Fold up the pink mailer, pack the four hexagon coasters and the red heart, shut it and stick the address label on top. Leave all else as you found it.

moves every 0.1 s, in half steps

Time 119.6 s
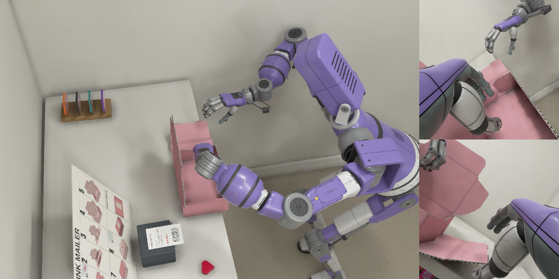C549 R504863596433570473435428474072t515503624i521590625m504591625r488591622e589838681 L497849528497598517517518403038t515480624i521427625m504427625r487426622e563828468

hold
Rt500505500i500495500m500495500r500496500 L490514539508500506500t500506500i500495500m500494500r500495500
Rt500511500i500489500m500489500r500490500 L478526576519500512500t500511500i500489500m500488500r500489500e488532517
Rt500505500i500497500m500499500r500494500 L474530591521500516500t500516500i500484500m500484500r500485500e486536522
Rt501516499i500492500m500496500r500494500 L474532589521500516500t500514500i500486500m500486500r500486500e484540528
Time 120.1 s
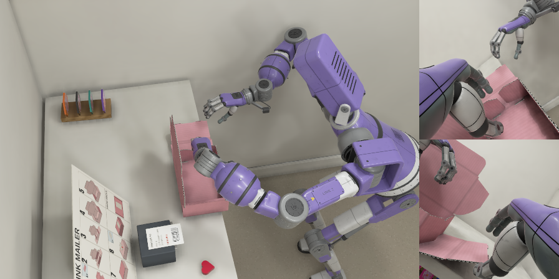C549 R504863596433570473435428474057t515511624i521582625m505583625r488583622e589838681 L493853541490596528515529405058t515489624i521417625m504416625r487416622e561833472

Rt500502500i500497500m499497500 L477540584519500512500e483544534
Rt500505500m500497500r500497500 L480552576515500511500e488550534
Rt501516497i500489498m500492499 L486564553510500507500e494546524
Rt500499500i500501500m500498500 L494574528e501542513
Ri500502500 L498574510
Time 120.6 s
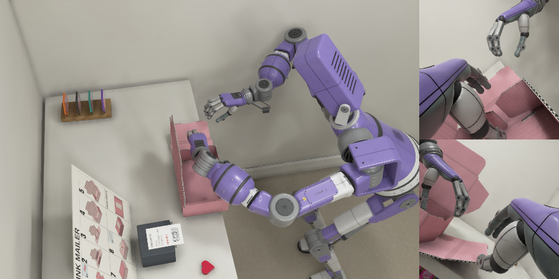C549 R504863596433570473435428474036t516525623i521573624m504578625r488580622e589838681 L489868559484591538513540409075t515498624i521408625m504408625r487408622e558845479

R498506499 L500560500
R495532502500498500500 L503540488
R490554502 L504518480
R481552498500498500500 L504508476
R472536494 L503508477
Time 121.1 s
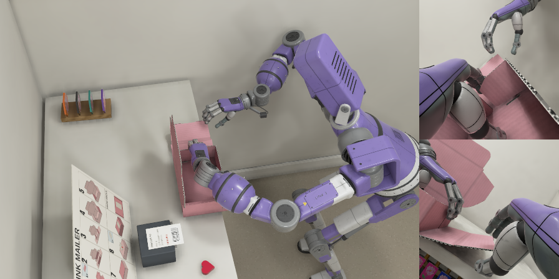C549 R502872596434569472436428473049t515515624i521579625m504579625r488580622e587842680 L490877555483591538512541409076t515498624i521408625m504408625r487408622e560851478

R466520494 L502512486
R466506494 L502516494t500502500
R476500496e483504493 L502518496t501504500
Lt501506500
L500516500
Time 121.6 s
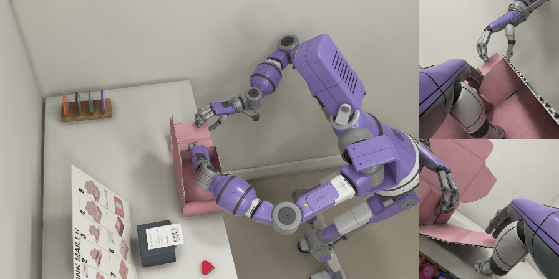C549 R495874595434570472436428473049t515515624i521579625m504579625r488580622e583846678 L490878553483591538512540409071t514494624i521408625m504408625r487407622e561851476

R500502500 Lt502509500
R496500498500498500500 Lt502509500
R482490492502492496500 Lt502510500
R467480486502484494500 Lt502511499
R472466479504478491500 Lt503512499
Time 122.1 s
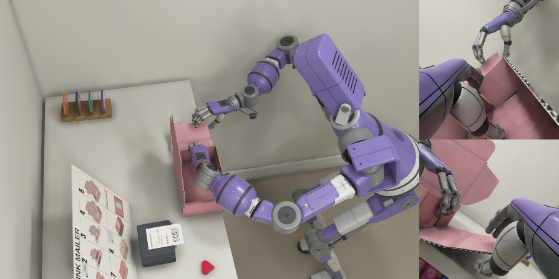C549 R492873594437571469436430469049t515515624i521579625m504579625r488580622e581846677 L490878554483591538512540409071t514494625i521408625m504408625r487407622e561851477

R485454474507474490500 Lt503513498
R496450470507476490500
R497450466507478488500 Lt503514498
R498458464507480488500 Lt503514498
R499464462508480491500 Lt503515498
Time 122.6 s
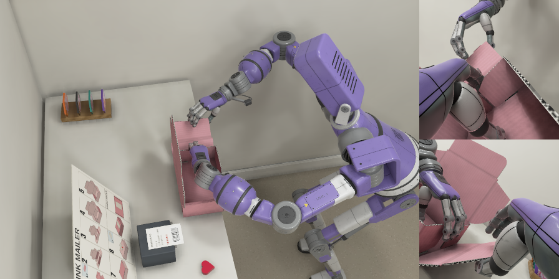C549 R491860585452579462438439451050t515515624i521579625m504579625r488580622e574838675 L490878554483591538512540409073t514496625i521408625m504408625r487407622e561851477

R500470461508480491500
R501474463508482491500t499499500 Lt504515498
R499484478505490493500 Lt504515498
Lt504516498
R501502498
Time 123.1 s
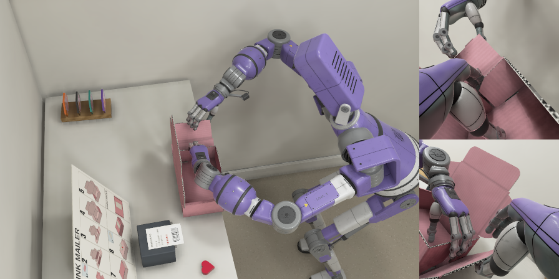C549 R491855578462584461441446440051t514513624i521579625m504579625r488580622e568833671 L490878554483591538512540409073t514496625i521408625m504408625r487407622e561851477

Rt500501500 Lt504516497
Lt505516497
Rt501501500
Lt505515497
R496500498
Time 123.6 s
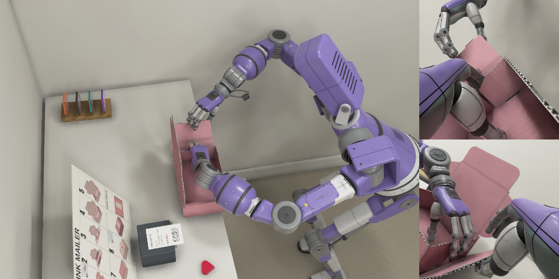C549 R491855578462584461441446440051t515514624i521579625m504579625r488580622e568833671 L490878554483591538512540409076t515499624i521408625m504408625r487407622e561851477

Lt505513497
Lt505512497
Lt505511497
Lt506511498
R498502499 Lt506511498
L501514498t505513498i500498500m500498500r500498500
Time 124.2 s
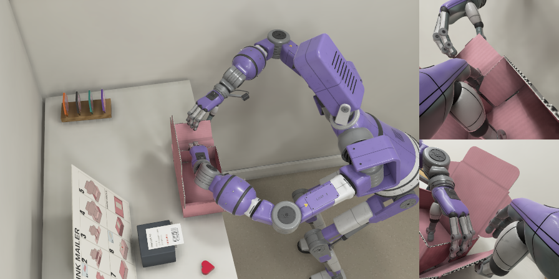C549 R491855578462584461441446440051t515514624i521579625m504579625r488580622e568833671 L490878554483591538512540409076t515499623i521408625m504408625r487407622e561851477

L502496496t505518498i500491500m500492500r500492500
L502476494501498498500t505524496i500489500m500487500r500487500
L501460477496498500500t503518496m500488500e501468483
L503456458487498501500t497501501i500495499r500493500
L501474442478496501500t495493503
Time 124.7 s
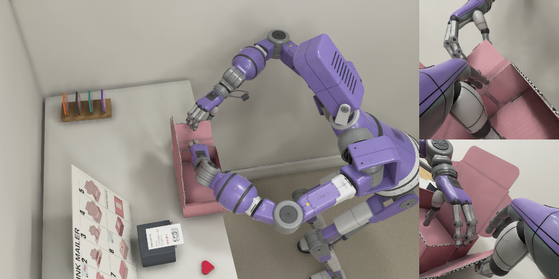C549 R491855578462584461441446440051t515514624i521579625m504579625r488580622e568833671 L490871549482593533513536407096t520521619i521396625m504394625r487394622e561845473

L501500433469496502500
L500512430464496502500t498495502
L500514430466494503500t499498501
L500522435471496501500e513476480
L501536442476496500500
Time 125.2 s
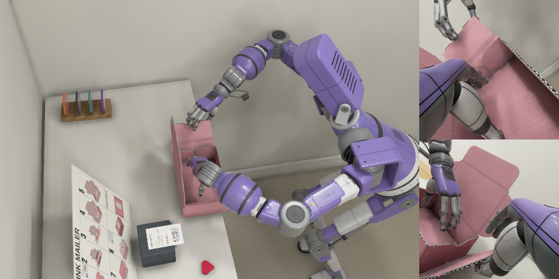C549 R491855578462584461441446440051t515514624i521579625m504579625r488580622e568833671 L490874529480598504517508402096t515513623i521394624m504394625r487393622e564838467

L502542460487498501500
R499498497500498500500 L503542477
R502492481503494497500 L501534487
R503486462506488496500e472484479 L501524494
R505484454507486494500e466478472 L501520498
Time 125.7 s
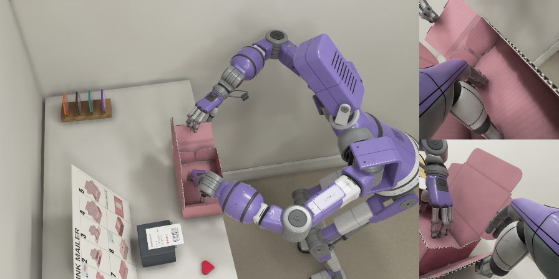C549 R491854574465585461443448436051t515514624i521579625m504579625r488580622e564832668 L490883522479598498518502402096t515513623i521394624m504394625r487393622e566841465

R504484456505486493500 L500522500
R501488457504486495500 L500522500m501500500
R502492460505486498500
R501496472503490497500 Lt502498501
R498500490501496498500
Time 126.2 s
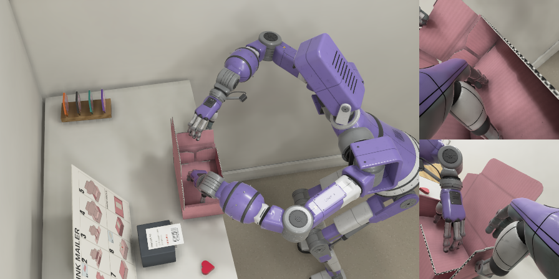C549 R493850563473588462450453427051t515514624i521579625m504579625r488580622e557829662 L490883522478598498518502402096t514514622i521394624m503394625r487393622e566841465

R496506520497502503500
R493516547493506506500t500501500 Lm502499501
R491528566491504505500 Lt503497501
R489534570491496505500
R488524573492488503500
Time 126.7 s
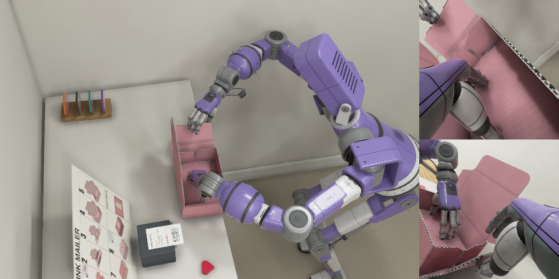C549 R491855576470585457451447431050t515514624i521579625m504579625r488580622e565833669 L490883522478598498518502402096t514514622i521394624m504394625r487393622e566841465

R485508570492480503500 Lt503496501
R482494566494472504500 Lt503496502
R478484567497466503500 Lm502499500
R473484562497464501500 Lt504495502
R469492561496464500500
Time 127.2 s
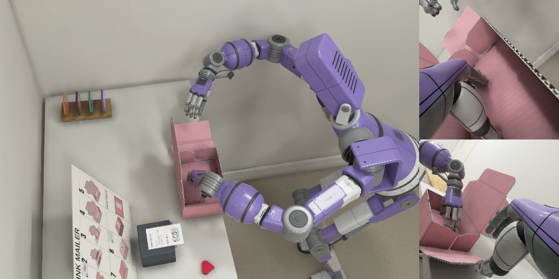C549 R487853594480582446472442423050t515514624i521579625m504579625r488580622e566839670 L490883522478598498518502402096t514513622i521394624m504394625r487393622e566841465

R478498541497474501500 Lt504495502
R489500515500488500500
hold
R498502499 Lt504495502m502499501
Rr500499500
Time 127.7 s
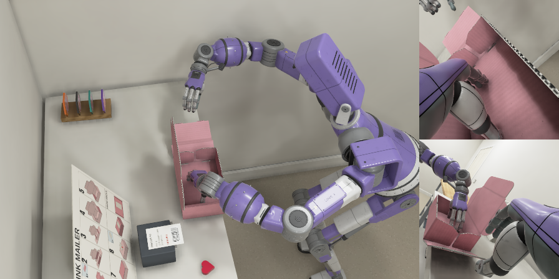C549 R485853600486581443481441421050t515514624i521579625m504579625r488580622e562841666 L490883522478598498518502402096t515513623i521394624m504393625r487393622e566841465

R497526507t500506500i500494500m500494500r500494500 Lt504495502
R495566517500498500500t500507500i500493500m500493500r500493500
R495586517500492500500t501510499i500495500m500497500 Lt504495502
R493586506500486500500t500501500i500499500m500498500
R497562488501486498500t500503500i500496500m500495500r500496500
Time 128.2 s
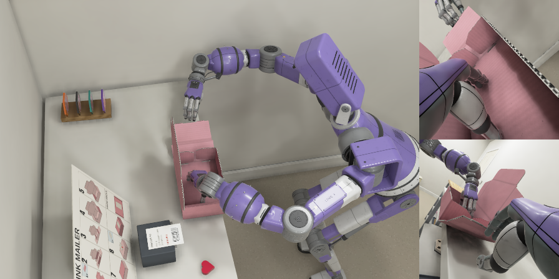C549 R484870602490581442487441421037t515522624i521573625m504574625r488573622e561847663 L490883522478598498518502402096t515513623i521394624m504393626r487393622e567841465

R500532470503490499500t500502500m500495500 Lm502499500
R503498462t500501500i500499500m500499500 Lt504494502
R505472459504498500500t501515497i500492499m500497499 Li500501500
R506460455505496498500t502525493i500486497m500493498
R505458448503494499500t502525492i499486496
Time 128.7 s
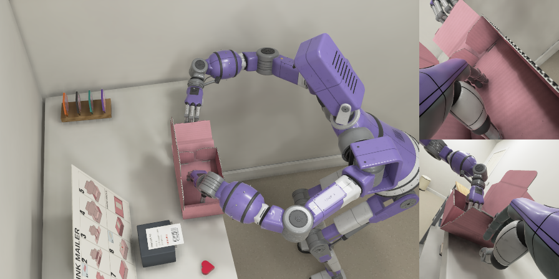C549 R486866591494583444490444418008t516540620i521561624m504565624r488570622e557847660 L490883522478598498518502402096t515513623i521394624m504393625r487393622e566841465

R507462438502494501500t499490502i500505501m500502501 Lm501500500
R509470430500492500500
R509480423498488499500m500507502
R507490423496484498500m500504501 Li499502501
R508502427494484499500m500503501e470504459 Lt505493502
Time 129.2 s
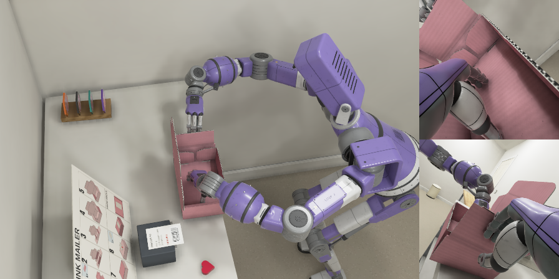C549 R489859571501582442500442418029t515525624i521569625m504570625r488570622e550847652 L490883522478598498518502402096t515513623i521394624m504393625r487393622e566841465

R506514435494484499500
R503524447496484500500
R500530461496484500500 Li500502500
R499540473500484500500m500498499
R498546484504486500500
